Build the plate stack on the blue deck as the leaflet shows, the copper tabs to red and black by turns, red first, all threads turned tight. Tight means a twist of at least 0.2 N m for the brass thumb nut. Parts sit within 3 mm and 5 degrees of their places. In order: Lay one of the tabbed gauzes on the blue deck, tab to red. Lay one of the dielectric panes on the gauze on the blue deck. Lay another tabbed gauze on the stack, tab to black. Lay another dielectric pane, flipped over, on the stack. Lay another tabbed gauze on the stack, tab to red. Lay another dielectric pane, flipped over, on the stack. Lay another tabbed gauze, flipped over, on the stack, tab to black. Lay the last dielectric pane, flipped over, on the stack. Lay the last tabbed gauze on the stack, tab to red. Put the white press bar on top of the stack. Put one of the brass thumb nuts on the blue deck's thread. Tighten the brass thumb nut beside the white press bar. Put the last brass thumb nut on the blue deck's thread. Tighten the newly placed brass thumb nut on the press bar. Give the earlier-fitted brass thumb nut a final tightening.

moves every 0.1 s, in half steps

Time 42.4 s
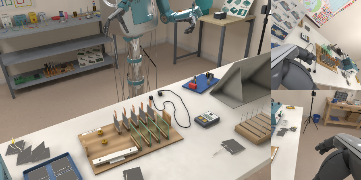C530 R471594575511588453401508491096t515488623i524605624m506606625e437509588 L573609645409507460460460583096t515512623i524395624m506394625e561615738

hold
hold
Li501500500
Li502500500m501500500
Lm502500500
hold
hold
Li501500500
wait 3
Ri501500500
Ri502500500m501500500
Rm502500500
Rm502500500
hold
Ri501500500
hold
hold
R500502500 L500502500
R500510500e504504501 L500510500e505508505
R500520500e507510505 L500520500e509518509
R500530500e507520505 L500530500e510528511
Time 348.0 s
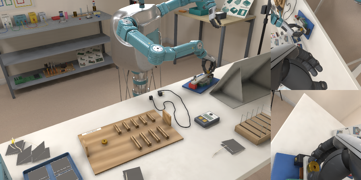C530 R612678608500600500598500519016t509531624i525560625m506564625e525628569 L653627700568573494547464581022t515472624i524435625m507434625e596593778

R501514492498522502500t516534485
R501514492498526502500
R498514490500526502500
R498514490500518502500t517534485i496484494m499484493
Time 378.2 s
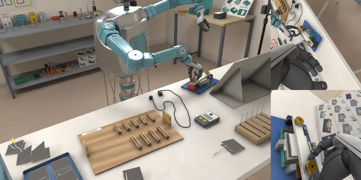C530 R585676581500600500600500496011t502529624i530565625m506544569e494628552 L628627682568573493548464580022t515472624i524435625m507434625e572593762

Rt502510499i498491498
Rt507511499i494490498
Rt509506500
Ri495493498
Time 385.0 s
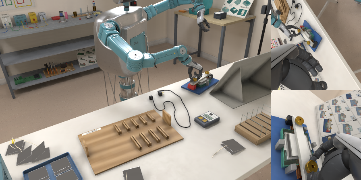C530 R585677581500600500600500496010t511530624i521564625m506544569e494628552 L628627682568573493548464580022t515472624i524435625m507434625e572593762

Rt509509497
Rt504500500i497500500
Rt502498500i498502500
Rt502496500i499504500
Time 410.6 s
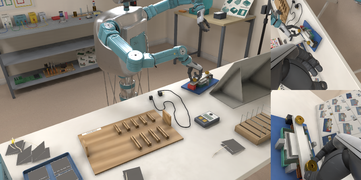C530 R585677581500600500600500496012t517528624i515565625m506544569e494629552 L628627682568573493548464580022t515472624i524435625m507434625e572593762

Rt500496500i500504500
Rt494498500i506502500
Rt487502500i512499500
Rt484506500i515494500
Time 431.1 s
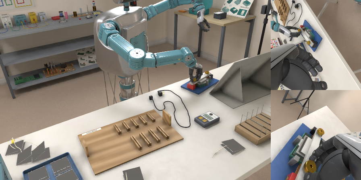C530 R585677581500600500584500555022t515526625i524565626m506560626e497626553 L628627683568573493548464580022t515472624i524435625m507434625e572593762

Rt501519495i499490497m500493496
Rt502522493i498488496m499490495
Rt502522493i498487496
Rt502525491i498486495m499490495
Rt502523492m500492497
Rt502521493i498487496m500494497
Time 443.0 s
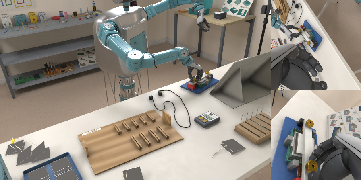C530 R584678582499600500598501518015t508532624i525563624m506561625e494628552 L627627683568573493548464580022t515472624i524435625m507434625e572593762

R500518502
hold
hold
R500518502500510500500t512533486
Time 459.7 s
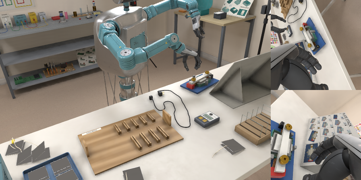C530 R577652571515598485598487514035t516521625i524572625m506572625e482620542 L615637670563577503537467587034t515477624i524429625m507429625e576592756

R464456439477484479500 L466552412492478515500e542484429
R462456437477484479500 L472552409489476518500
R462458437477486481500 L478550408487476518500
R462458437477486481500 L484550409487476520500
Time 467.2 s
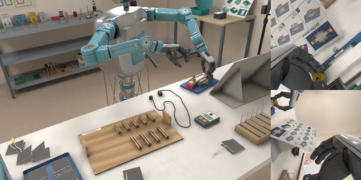C530 R557627535558568455579468553035t516521625i524572625m506572625e440609536 L611677605500600500437500578017t516471624i524442625m506437625e588605693

L503510504502538500500t503469487i497514494m499516493
L505510503500538500500
L505510503500538500500t501470488
L505510503500530500500t499471488
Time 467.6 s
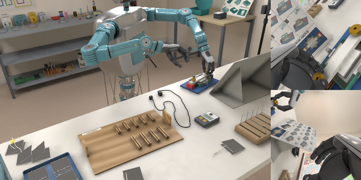C530 R557627536558568455579468553035t516521625i524572625m506572625e440609536 L611677606500600500458500591015t520470624i524442625m506438625e588606695

hold
hold
Lt495471488m500513494
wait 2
L505510503502514500500
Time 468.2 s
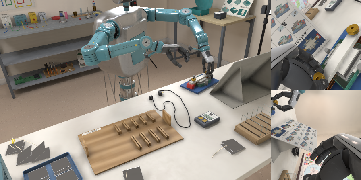C530 R557627535558568455579468553035t516521625i524572625m506572625e440609536 L611678606500600499463501593015t520470624i524442625m506438624e588607696

L505510503500526500500t494471488
L505510505500520500500
Lt492471488i498513495
hold
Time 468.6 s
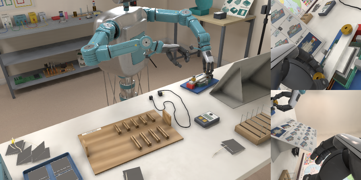C530 R557627535558568455579468553035t516521625i524572625m506572625e440609536 L611678606500600499475501597014t521470623i524442625m506438624e588609696

hold
Lt490472488i497512495m499514493
L507510503
hold
R502502500
Lt489475489i498508497m501513494
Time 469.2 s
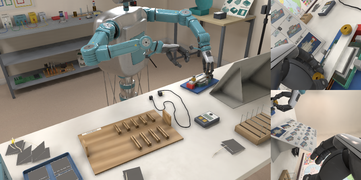C530 R556627536558568455579468553035t516521625i524572625m506572625e440609536 L610678606500600499475501597013t520469623i525443624m505438624e588609696

L507510503502492500500t488481493i498505499m501510496
L505510503502484500500t489486495i499502499m501508497
L505510503500488500500t490489496i499502499m500507497
Lt492491497m500506498
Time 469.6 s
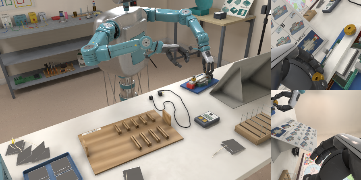C530 R557627535558568455579468553035t516521625i524572625m506572625e440609536 L610678606500600499467501594016t517470624i525442625m506437625e588608696

Lt493491497
Lt494492498i499501500m501505499
Lt494493498
Lm500504499
L502502500500500500500
hold
Lt495493498
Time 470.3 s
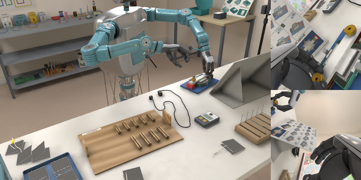C530 R557627535558568455579468553035t516521625i524572625m506572625e440609536 L610678605500600499467501594018t517472624i524441625m506436625e588608696

hold
L500500500
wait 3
L500500500
hold
hold
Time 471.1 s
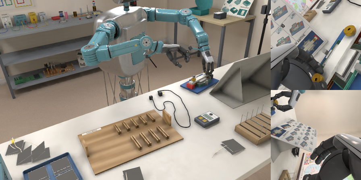C530 R557627535558568455579468553035t516521625i524572625m506572625e440609536 L610678605500600499467501594018t515472624i524442625m506436625e588608696

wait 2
Lt498496499m500503499
Lt500499500i501500500m500501500
Lt500501500i500499500m500499500
Lt500502500i500498500m500498500
Lt499502500i500497500m500498500
Lt499503500i500497500m500497500
Lt499506500i500489500m500494500
hold
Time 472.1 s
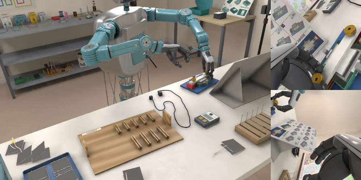C530 R557627535558568455579468553035t516521625i524572625m506572625e440609536 L610678605500600499467501594027t515476624i524437625m506432625e588608696

Lt500502501
Li500497501
Lt500499500
hold
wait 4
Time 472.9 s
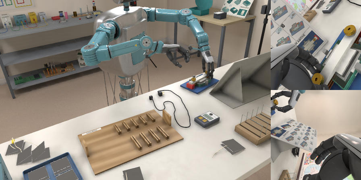C530 R557627535558568455579468553035t516521625i524572625m506572625e440609536 L610678605500600499467501594035t515478624i524429626m506428625e588608696

L505496503
L507488505502500500500
L505470505
L502450502
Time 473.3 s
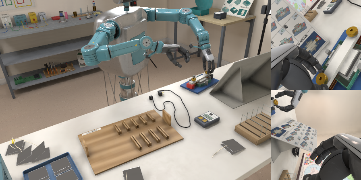C530 R557627535558568455579468553035t516521625i524572625m506572625e440609536 L611675606500600500467500594035t515478624i524429626m506428625e589606697

L500440500
L500442500
L500456500
L500472500
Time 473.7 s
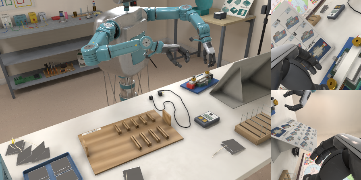C530 R557627535558568455579468553035t516521625i524572625m506572625e440609536 L611663606500600500467500594035t515478624i524429626m506428625e589601699

L500488500
hold
hold
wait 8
L500504500500494500500
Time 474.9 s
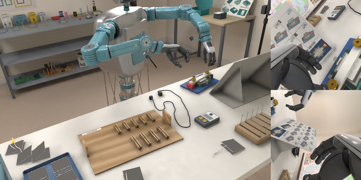C530 R557627535558568455579468553035t516521625i524572625m506572625e440609536 L611662606500600500466500594035t515478624i524429626m506428625e589600699

L500510500500486500500e499490494
L500516500500478500500
L500518498500472500500
L502522500500468500500
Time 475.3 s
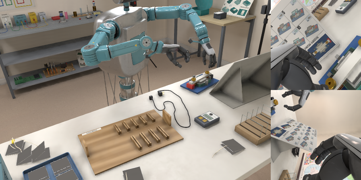C530 R557627535558568455579468553035t516521625i524572625m506572625e440609536 L611664606500600500453500588035t515478624i524429626m506428625e589599697

L502524500500468498500
L502524500500468500500
L500522500500470500500
L500524500502478500500
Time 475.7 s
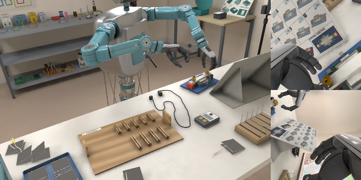C530 R557627535558568455579468553035t516521625i524572625m506572625e440609536 L611669606500600500434500575035t515478624i524429626m506428625e588600694

L500526500502486500500
L500526500e497508492
L500526500e497508496
L500520500e499508494
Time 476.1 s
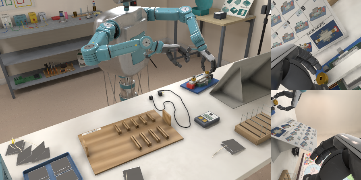C530 R557627535558568455579468553035t516521625i524572625m506572625e440609536 L611675606500600501429500571035t515478624i524429626m506428625e587602692

L500516500
hold
L500502500
hold
hold
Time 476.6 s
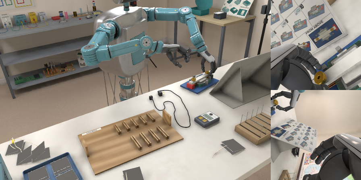C530 R557627535558568455579468553035t516521625i524572625m506572625e440609536 L611677606500600501429500571035t515478624i524429626m506428625e587603692

hold
Lt500495500i500507500m500505500
hold
Li500507500m500505500
Lt500496500i500507500m500505500
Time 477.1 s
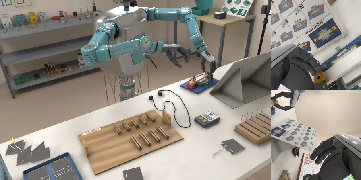C530 R557627535558568455579468553035t516521625i524572625m506572625e440609536 L611677606500600501429500571025t515474624i524435626m506433625e587603692

Lt500496500i500507500m500505500
Lt500501500i500502499m500505500
Li499501499m500506500
Lt500492498i499507498m500503498
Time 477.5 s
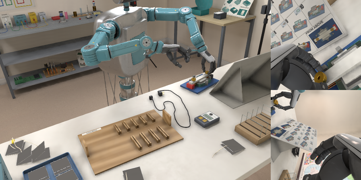C530 R557627535558568455579468553035t516521625i524572625m506572625e440609536 L611677606500600501429500571022t515474625i524438626m506438626e587603692

Lt502479494i498513496m500507496
Lt503470489i497518494m500513493
Lt502476492i497515495m500511495
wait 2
Lt502475491i496516494m499511495
Lt503472490i496517493m499513494
Lt503474491i496517494m499512495
Lt502477493i497515495m499510496
L500504500
L500508500500502500500
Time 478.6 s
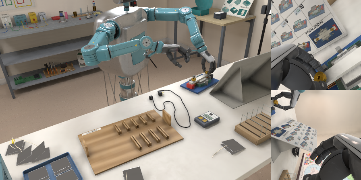C530 R557627535558568455579468553035t516521625i524572625m506572625e440609536 L611677606500600500429500571017t515472624i525440626m506439625e587603692

L500510502500516500500t503475491i496516494
L500512502500530500500t503471489i496517493m500511495
L500512502500536500500t503469487i496519492m500513494
L500510502500538500500t502467486
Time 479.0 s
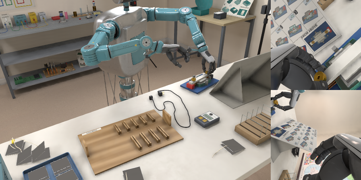C530 R557627536558568455579468553035t516521625i524572625m506572625e440609536 L612677606501600500443500582017t518472624i526440626m506440624e588604694

L500510502502538500500i495520492
L500510502500536500500t499469487
L500510500500524502500
hold
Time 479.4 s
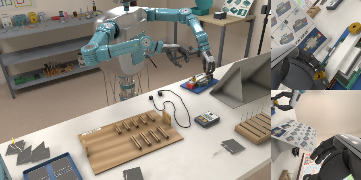C530 R557627536558568455579468553035t516521625i524572625m506572625e440609536 L612677606501600500462501592015t522470624i527440626m506440624e588606696

hold
L498512500t494469487i493520491m500511495
hold
hold
hold
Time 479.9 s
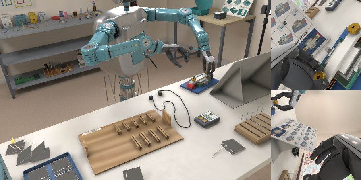C530 R557627535558568455579468553035t516521625i524572625m506572625e440609536 L611677606500600500463500593016t520471624i524440626m505439625e588606695

Lt494469487
L505510503502502500500
L505510503500510500500
L505510505500518500500
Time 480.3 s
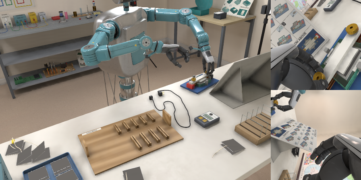C530 R556627535558568455579468553035t516521625i524572625m506572625e440609536 L611678606500600500466500594016t519470624i523441626m505439625e588607695

L507510505500520498500
L507510505502520498500t494470487
L507510505502514500500
Lt492470487
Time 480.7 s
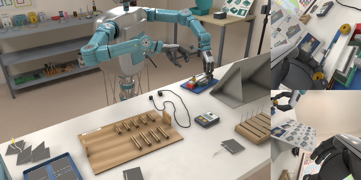C530 R556627535558568455579468553035t516521625i524572625m506572625e440609536 L611678606500600500478500597015t520470624i523440626m505439625e588609696

hold
hold
Lt491470487i497519492
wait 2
L505510505500492500500t488476491i498516494m501509497
L505510505500484500500t488481493i498513495m501506498
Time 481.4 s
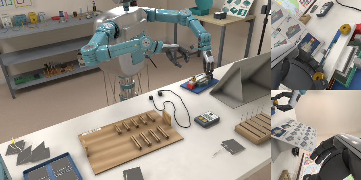C530 R557627535558568455579468553035t516521625i524572625m506572625e440609536 L611678606500600500476500597016t519470624i524441626m506438625e588609696

L505510505502488500500t490485495i498511496m501505498
L505510503502496498500t492487496i498509497m500505498
Lt493489497i498508498m500504499
L505510505t494490497i499507498
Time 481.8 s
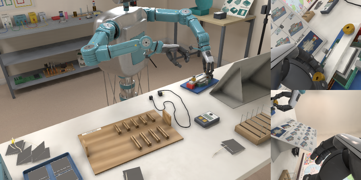C530 R557627535558568455579468553035t516521625i524572625m506572625e440609536 L611678606501600500470501595017t517472624i525441625m506437625e588607696

Li499506498
Lt494491498m500505498
L502502500500500500500i498505498
hold
Lm500504499
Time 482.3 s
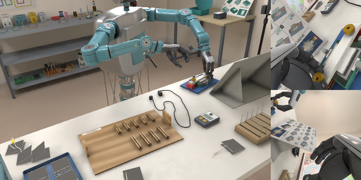C530 R557627535558568455579468553035t516521625i524572625m506572625e440609536 L611677606500600499470501595018t516473625i524441625m506437626e588607696

L502502502
L500500500500500500500
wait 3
Lt496491497m500504498
Lt498496499i500502500m500502499
Lt500501500i500499500m500499500
hold
Lt499502500i500498500m500498500
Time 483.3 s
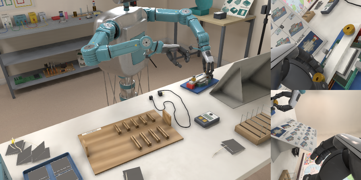C530 R557627535558568455579468553035t516521625i524572625m506572625e440609536 L610677606500600500470501595022t516474625i524440626m506435626e588607696

Lt499502500i500498500m500498500
Lt499503500i500497500m500496500
Lt499507500i500489500m500493500
Lt499505500
Lt500501500
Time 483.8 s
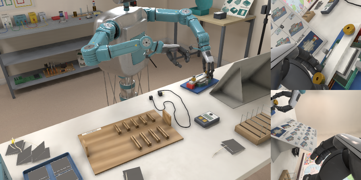C530 R557627535558568455579468553035t516521625i524572625m506572625e440609536 L611677606500600499470501595032t515479625i524433626m506430626e588607696

hold
Lt500498500
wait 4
L503502504
L505500505502502500500
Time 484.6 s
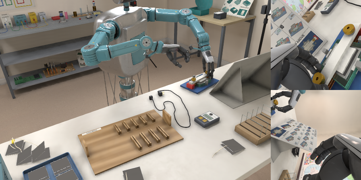C530 R557627535558568455579468553035t516521625i524572625m506572625e440609536 L611677606500600499470501595035t515478625i524428626m506428626e588607696

L505486505
L502470502500500500500
L501452504498498498500
L502440510495496497500t500502500i500498500m500498500
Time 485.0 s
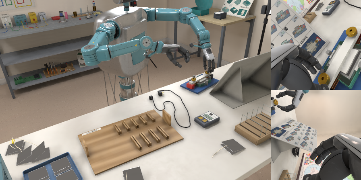C530 R557627535558568455579468553035t516521625i524572625m506572625e440609536 L611672607501600499470501595035t515478625i524428626m506428626e589604698

L503434522491492495500t500508500i500493500m500493500
L505434536489486492500e505454556
L510436551484482486500
L511442561479480485500
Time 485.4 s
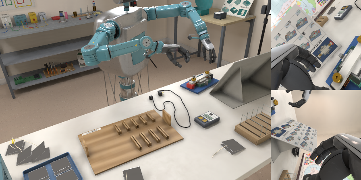C530 R557627535558568455579468553035t516521625i524572625m506572625e440609536 L613658614509599491462512592049t515485625i524422626m506421626e590596710

L513450569479480485500m500499499
L515456575479478485500m500500499
L518464578479478485500
L516474578479480485500
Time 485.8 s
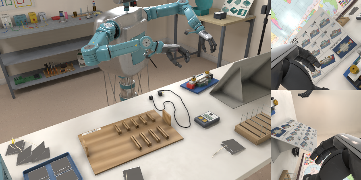C530 R557627535558568455579468553035t516521625i524572625m506572625e440609536 L617647629522595478450531581050t515486625i524421626m506421625e588597731

L515486573482482487500
L513498561484484488500
L508504541489488492500
L506506525493492495500
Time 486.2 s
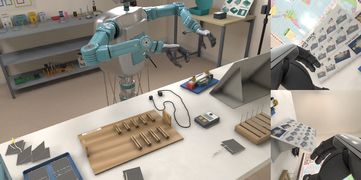C530 R557627536558568455579468553035t516521625i524572625m506572625e440609536 L620646641533589469445545570050t515486625i524421626m506421625e583603745

L504506512497496496500
hold
hold
hold
hold
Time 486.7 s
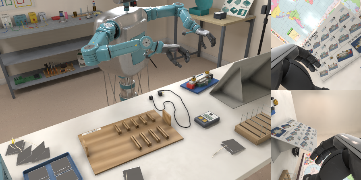C530 R557627535558568455579468553035t516521625i524572625m506572625e440609536 L621646643535588469444546569050t515486625i524421626m506421625e582604747

hold
L500502500
hold
hold
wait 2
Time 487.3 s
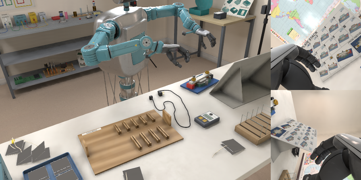C530 R557627535558568455579468553035t516521625i524572625m506572625e440609536 L621647643535588469444546569050t515486625i524421626m506421625e582605747

hold
hold
hold
hold
